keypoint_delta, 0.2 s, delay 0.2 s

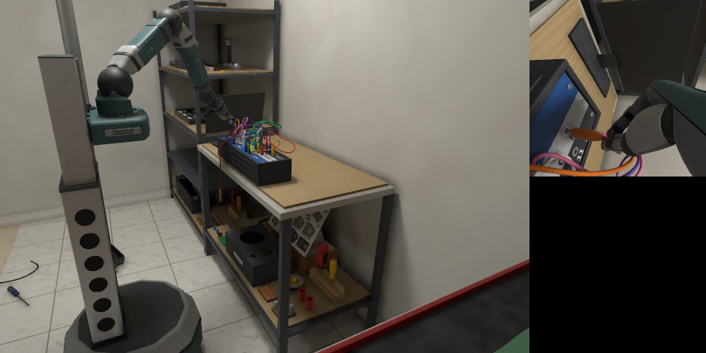R -155 373 1761, 65 75 12, -12 -5 99, 0, tips 15 38 126, 16 54 126, 6 44 74. Base. Camera 1339, 0 35 94, 100 0 0

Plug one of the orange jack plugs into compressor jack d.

R501503500501501495500501504t504539479i508462478m500500495 B500500500
